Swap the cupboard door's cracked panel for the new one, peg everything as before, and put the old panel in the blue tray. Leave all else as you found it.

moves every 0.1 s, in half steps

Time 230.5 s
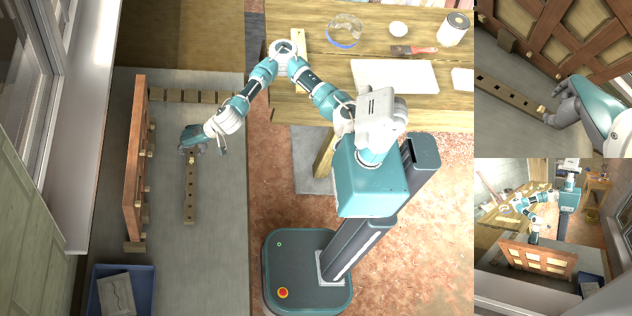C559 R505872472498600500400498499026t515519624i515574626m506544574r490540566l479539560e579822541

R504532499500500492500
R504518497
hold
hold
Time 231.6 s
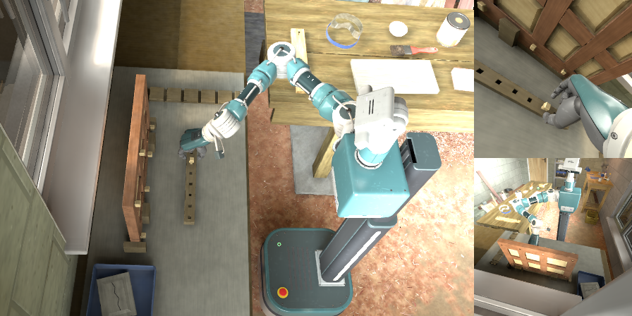C559 R505878472500600500400500499021t515521624i515570626m506544574r490540566l479539560e578824540

R504520499t500504500i500494500
R502514498t499504500i500494500
R502508498502500500500t499504500i500494500
Rt500504500i501494500
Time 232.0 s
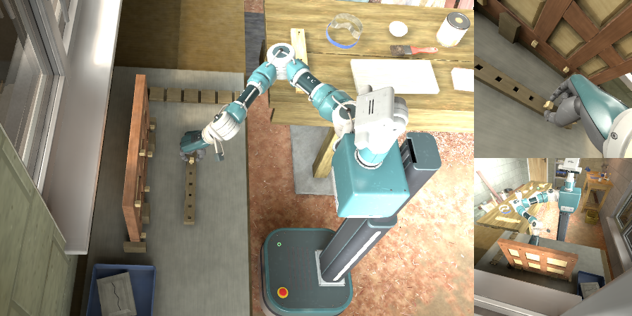C559 R505881473501600501400501499013t515525624i515563626m506544574r490540566l479539560e578825540

Rt500505500i500494500
Rt500505500i500494500
Rt500505500i501494500
Rt500505500i501495500
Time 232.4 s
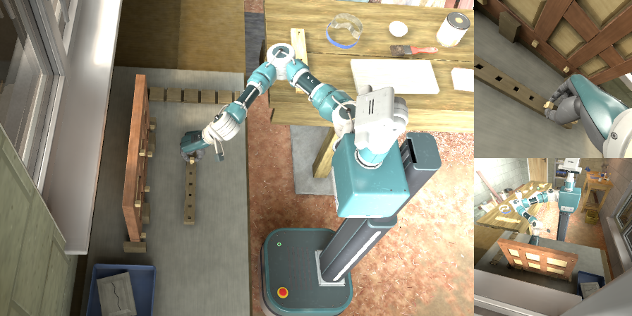C559 R505881473501600501400501499006t515530625i516558627m506544574r490540566l479539560e578825540

Rt501509497i502489496m500500499r500501499l500500499
Rt502520493i504479490m500500497r500500497l500500497
Rt503528488i505471485l501500497
Rt503527489i505473486m500500497r500500497
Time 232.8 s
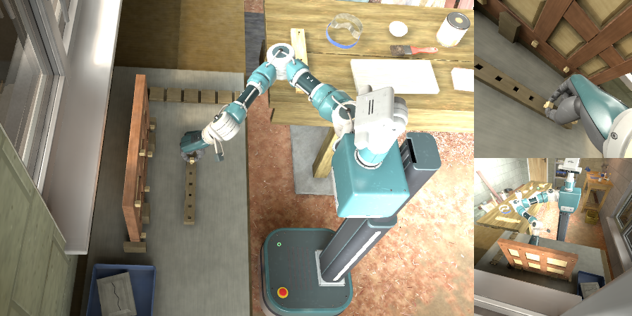C559 R505881473501600501400501500004t515532624i517556626m506544572r490540563l479539557e578825540

Rt503527489i504472486m500500497r500500497l501501497
Rm500500497
Rm500500497r500500497l500500498
Rm500500497l501498502
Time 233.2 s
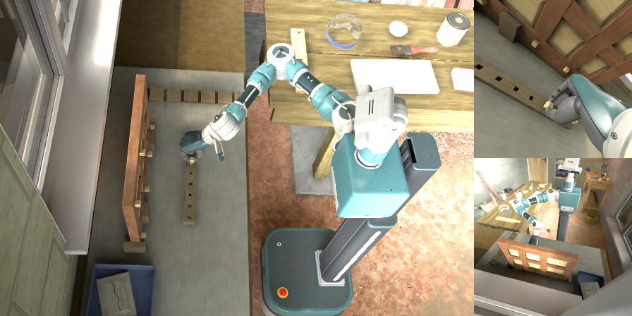C559 R505881472501600501400501499003t515532624i517557626m506544568r490540560l479540554e578825540

hold
Rm500500499
Rl502498502
hold
Rl502499502
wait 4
R504482499
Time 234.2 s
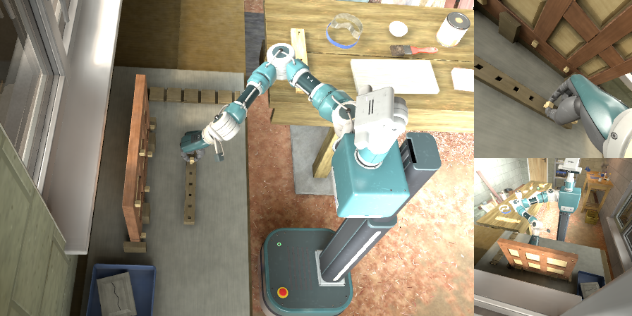C559 R505881473501600501400501499003t515532624i517557626m506544567r490540560l481536558e578825540

R504464499
R504452497500500508500
R504446497500500520500
R504438499500500535500
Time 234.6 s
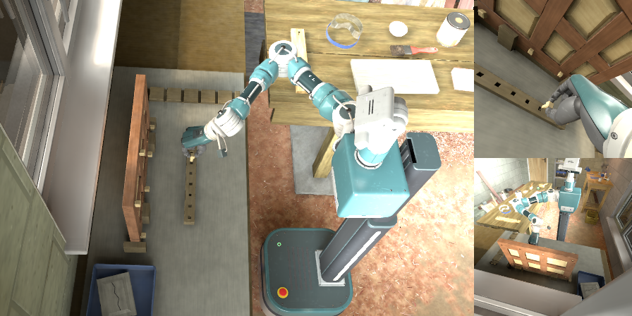C559 R505872472494600501400494499003t515532624i517557626m506544567r490540560l481536558e580823541

R502428500499500547500
R496428501500500553500e537494524
R488434502500500555500e532498518
R482438501498500555500e527504513
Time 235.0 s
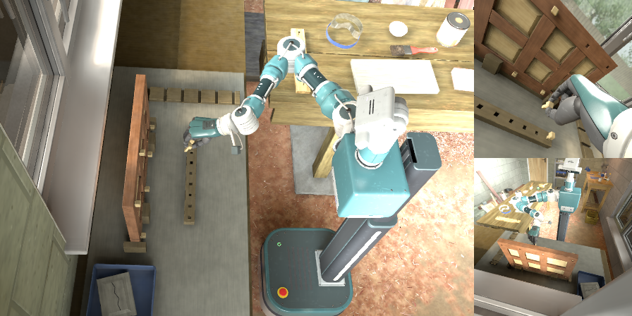C559 R502857473458591501409458499003t515532624i517557626m506544567r490540560l481536558e586822545

R480440502498500555500e522508510
R480442502500500555500
R478442502500498555500
R478442502498498555500
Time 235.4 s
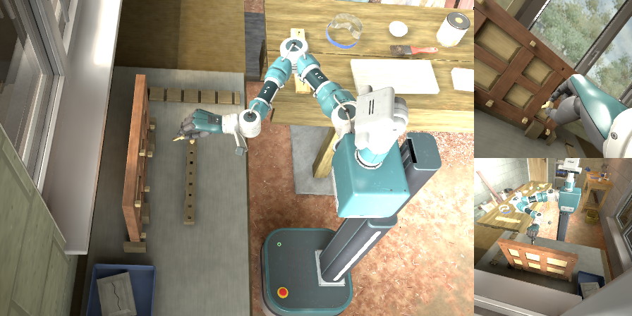C559 R496844474426567500433426499003t515532624i517557626m506544567r490540560l481536558e590825546

R478442504498500555500
R476442502498500555500
R474444503500500555500
R466450502500500553500e476524480
